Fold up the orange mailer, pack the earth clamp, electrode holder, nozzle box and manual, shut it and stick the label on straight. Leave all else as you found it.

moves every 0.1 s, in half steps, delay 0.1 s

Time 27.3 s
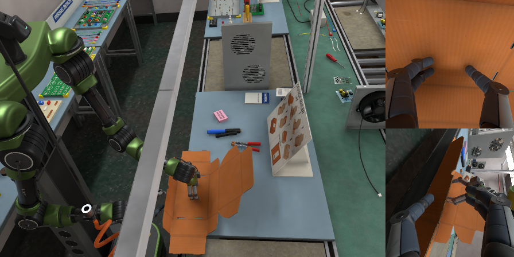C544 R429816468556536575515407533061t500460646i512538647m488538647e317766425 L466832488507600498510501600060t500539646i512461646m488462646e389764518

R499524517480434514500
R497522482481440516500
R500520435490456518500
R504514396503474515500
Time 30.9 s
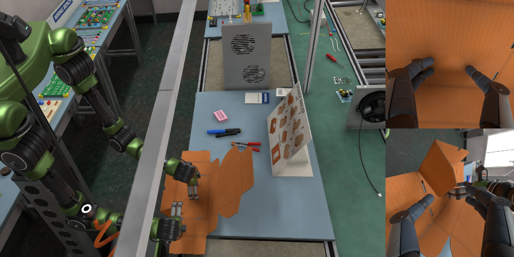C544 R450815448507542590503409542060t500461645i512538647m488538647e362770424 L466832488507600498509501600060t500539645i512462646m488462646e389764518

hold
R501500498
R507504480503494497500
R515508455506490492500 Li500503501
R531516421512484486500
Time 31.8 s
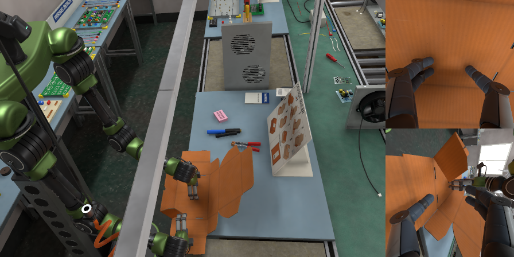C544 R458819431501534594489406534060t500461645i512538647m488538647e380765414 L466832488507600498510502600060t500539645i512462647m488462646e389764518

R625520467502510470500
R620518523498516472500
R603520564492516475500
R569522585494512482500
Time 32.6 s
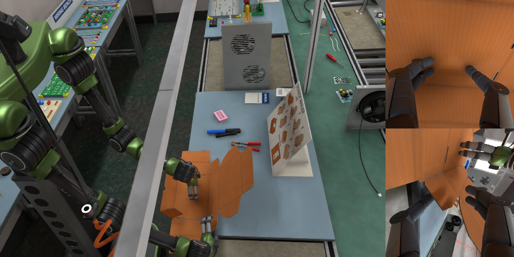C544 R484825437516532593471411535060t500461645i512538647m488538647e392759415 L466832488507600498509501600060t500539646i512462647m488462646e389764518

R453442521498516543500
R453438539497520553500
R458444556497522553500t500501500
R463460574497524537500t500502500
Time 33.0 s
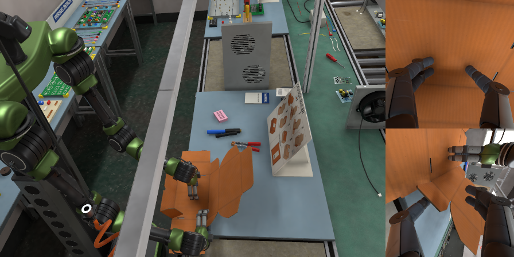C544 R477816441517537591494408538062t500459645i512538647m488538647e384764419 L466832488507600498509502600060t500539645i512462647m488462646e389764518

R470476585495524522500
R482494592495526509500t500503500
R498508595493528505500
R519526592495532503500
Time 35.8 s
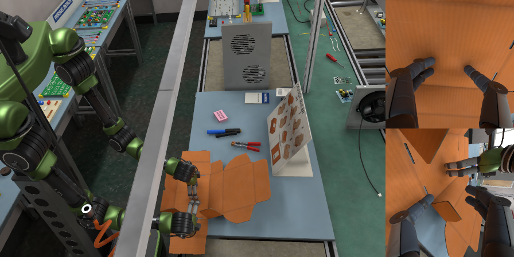C544 R468818451517555582512417554061t500460645i512538647m488538647e374767425 L466831488505600496510503599055t500536646i512465647m488462646e388765519

R491522584422488515500 L514446573474510525500t500503500i500497500
R489524590417490511500 L528438603461516533500
R487526592416492510500 L537432626452520535500
R483526591415492504500 L545434641442520534500
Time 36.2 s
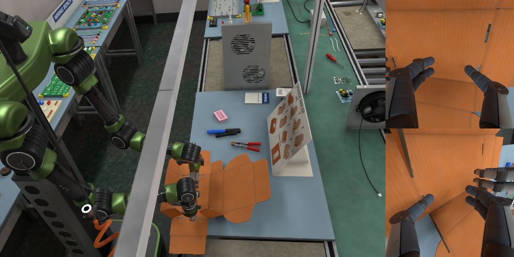C544 R466823464507586550514449585061t500460645i512538647m488538647e380765434 L469821502488597478515524596059t500538646i512463647m488462646e391765526

R481522587419492499500 L552440649436516529500
R480520575427492496500 L557454651428512520500
R482520558443492493500 L563470648423506508500
R486524538461494496500 L570496628421498491500
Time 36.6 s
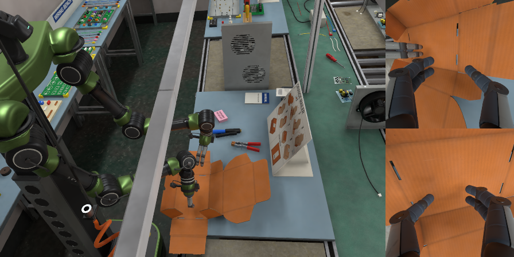C544 R463827476506599511509489599061t500460645i512538647m488538647e385761447 L478813525473579445517561578059t500539646i512462647m488462646e404760539

R490532521 L576526593427490472500
R495538506 L578554541436484458500
R497536500 L577574484447480452500
R497528497500500500500 L564572444457482458500
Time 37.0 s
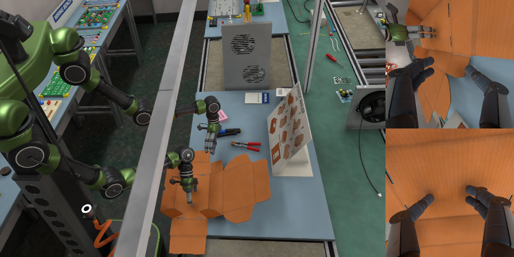C544 R462832479507600502508498600061t500460645i512538647m488538647e387759451 L491819535488554417526582550059t500539646i512462647m488462646e411754551

R497522497 L541556424463486469500
Rt500501501 L519526435473488482500
L496494462480490496500
L475464484488488514500
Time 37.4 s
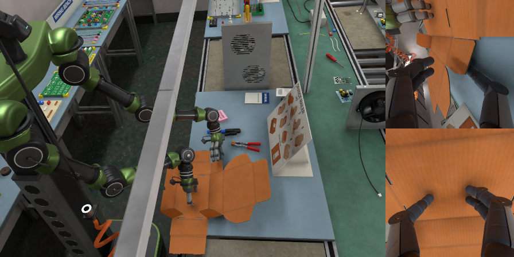C544 R462832479507600501508498600061t500460645i512538646m488538647e388758452 L496825525501539408534586537059t500539646i512462647m488462646e413752551

Ri500501501 L457442489496484533500
Rt500502502 L447436479501480548500
L444438460504478551500
L447448442505476544500
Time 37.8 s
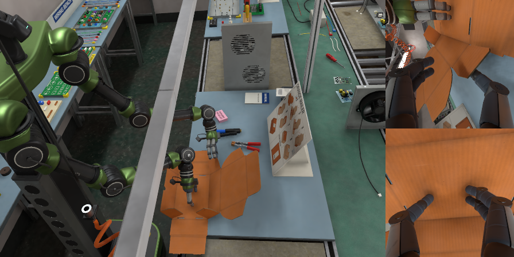C544 R462832479507600500508499600061t500460645i512538646m488538647e388758452 L489815523502539408511592539061t500540646i512462647m488462646e404759548

Ri500501502 L456460425506476526500t500499499
Rt500502501 L465478415505476512500
L474496407506474505500
L485518406506470502500t500498500
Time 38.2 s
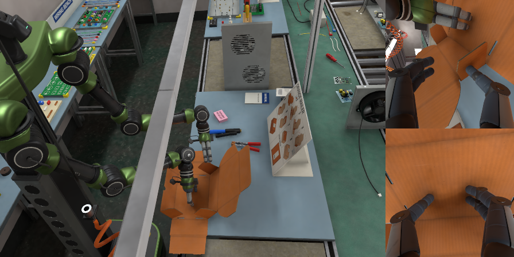C544 R462832479507600500508499600061t500460646i512538646m488538647e388758452 L483811510511543410495590542061t500540645i512462647m488462646e393765542

L500540408506468502500
L511554420504468501500
Rt500503500i500502501 L518560436504470501500
L518552457503478500500
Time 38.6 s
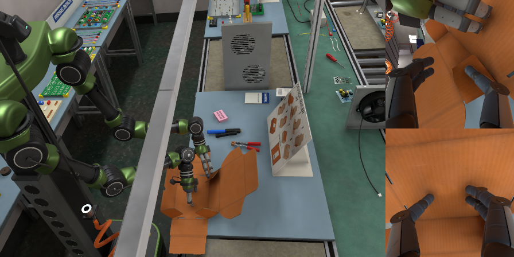C544 R462832479507600501508499600060t500460646i512538647m488538647e388758452 L484817498524546414487589544059t500538645i512462647m488462646e388767538

L512534476
L504508495501498498500
L492482512498508499500t500503501
L480466533497516500500
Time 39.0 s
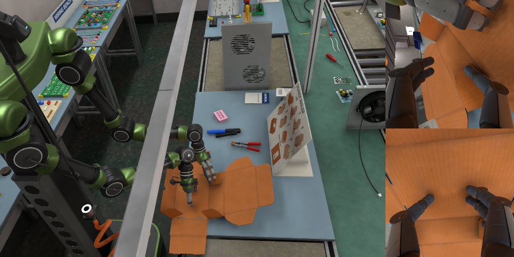C544 R462832479507600501508499600060t500461645i512538646m488538647e388758452 L485822494530547417484589544058t500537645i512462647m488462646e387767536

L469462558496522499500t500503500
Rt500502501 L460470581494526500500t500502500
L454482597493528499500
L454490600493528499500
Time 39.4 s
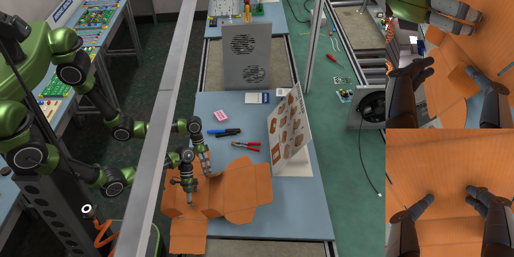C544 R462832479507600501508499600060t500461645i512538646m488538647e388758452 L479816506518544412491590543061t500540646i512462647m488462646e386767540

L459494588493524499500t500499500
L470496566496518499500
L482496537
L493498515500506500500
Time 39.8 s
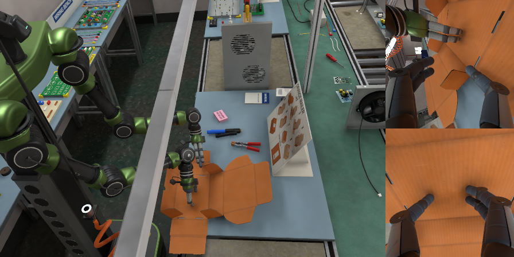C544 R462832479507600501508499600060t500461645i512538646m488538647e388758452 L473815518508541409496591541060t500539646i512462647m488462646e386767543

hold
hold
Rt500503501
hold
hold
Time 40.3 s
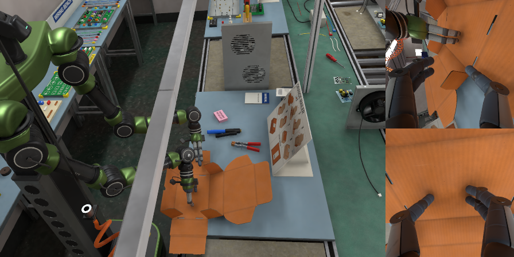C544 R462832479507600501508499600060t500461646i512538646m488538647e388758452 L473815519507541409496591541060t500539646i512462647m488462646e386767544

hold
L503502497
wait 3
L484506518496506502500
L466514540495510503500
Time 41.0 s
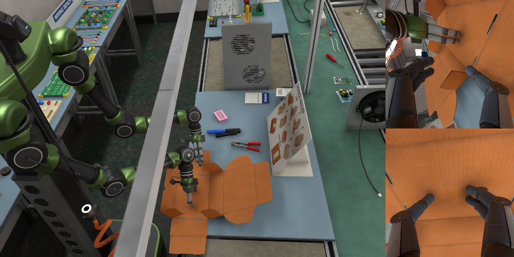C544 R462832479507600500508499600060t500461646i512538646m488538647e388758452 L473815519507541409496591541060t500539646i512462647m488462646e386767544

L437522567488516505500
L412528588486520507500
L385530591484516507500
L369528580488510505500
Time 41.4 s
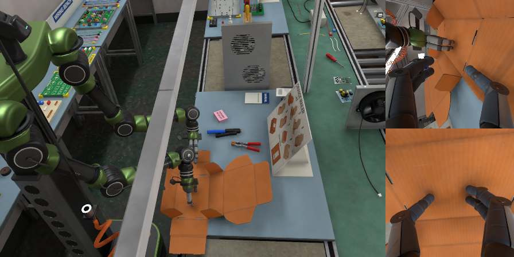C544 R462832479507600500508499600060t500461646i512538646m488538647e388758452 L465818528499536407497593536060t500539646i512462647m488462646e385767546

Rt500503500 L361530539496496502500
L368528495506486500500
Ri500502502 L396522456511480493500
L433508437512480492500
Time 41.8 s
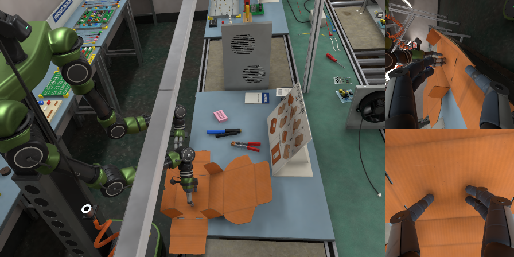C544 R462832479507600501508499600061t500460645i512538646m488538647e388758452 L441823536500534406496594534060t500539646i512462647m488462646e365771541

L482488448506488492500
L522470461501496496500t500494500
Ri500505502 L558456466500508497500t500490501
Rt500506501i500508502 L572448459501514498500t500487501
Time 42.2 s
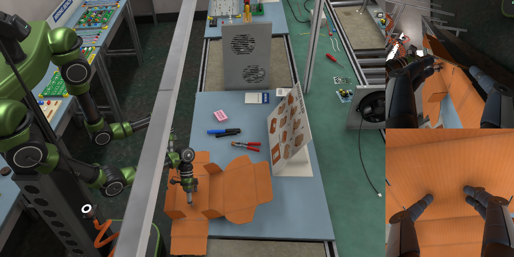C544 R463832479507600501508498600060t500459645i512534647m488538647e388758452 L438821530508539408496592539064t500544645i512462647m488462646e359771538

Ri500508502 L571450453503520500500t500496500
Rt500504500i500508501 L561456444503520500500
Ri500508501 L548468431503520500500
L535482419506520500500
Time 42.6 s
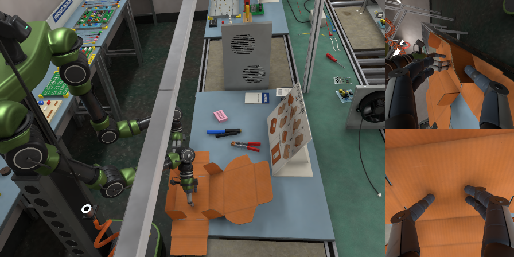C544 R463832479507600501508498600058t500461646i512536647m488538647e388758452 L447815523499541409500591541059t500538646i512462647m488462646e366771540

Ri500509501 L517498409506524500500t500499500
Ri500510501 L501510406507526498500
Rt500504501 L479526411504530498500
Ri500510501 L462538418504530498500
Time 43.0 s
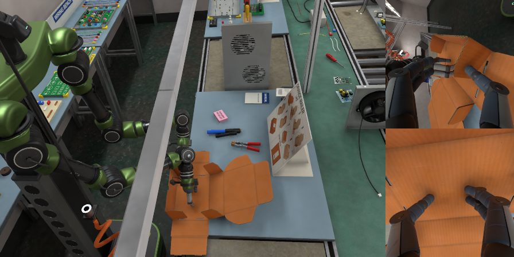C544 R463832479507600501508499600059t500461645i512536646m488538647e388758452 L451814508486544411507590544059t500538645i512462647m488462646e372770539

Rt500503501i500511502 L449546436504528498500t500501500
L448544453504524498500t500501500
L461532475503516500500
Ri500512502 L481516489
